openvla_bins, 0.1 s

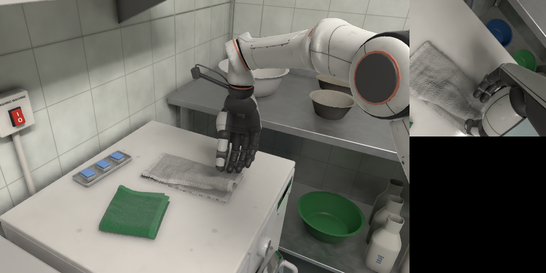R 49 74 858, -21 97 -12, 22 16 96, 53, tips 21 29 177, 30 104 178, 6 103 178, -18 103 172, -39 106 155. Camera 546, 2 -87 -49

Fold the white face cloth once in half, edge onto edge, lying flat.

128 128 127 128 128 128 98 128 128 128 128 128 128 128 128 128 128 128 128 128 128 128
